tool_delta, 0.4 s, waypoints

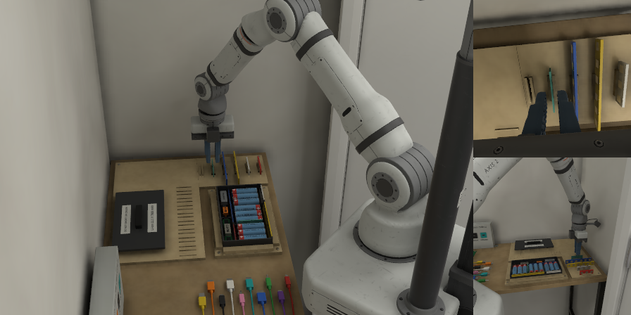R -61 1058 1544, 0 100 0, 100 0 9, 13. Base. Camera 1102, 0 56 83, 100 0 0

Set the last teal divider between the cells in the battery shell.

R501500517500500499504 B500500500
